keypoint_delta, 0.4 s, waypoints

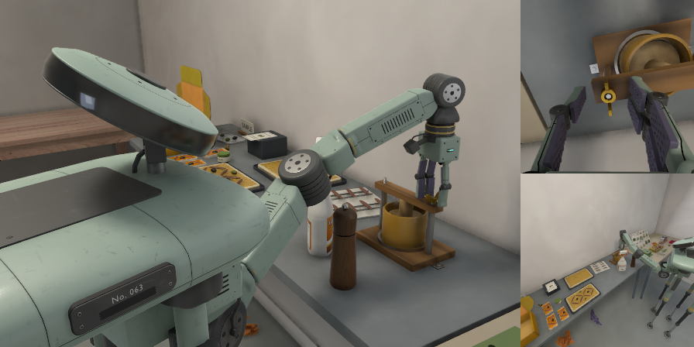R 395 445 1084, 0 100 0, -31 0 95, 53. Base. Camera 621, -1 33 94, 100 3 0

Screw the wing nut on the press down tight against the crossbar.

R501499500540500532459500469 B500500500
